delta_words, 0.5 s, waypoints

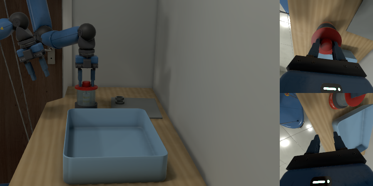R -386 338 1440, 34 94 1, 94 -34 -3, 46. L -215 390 1548, 0 100 0, 98 0 21, 43. Base. Camera 561, 1 26 96, 100 -5 0

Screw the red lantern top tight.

L right 0 ccw 62 B500500500
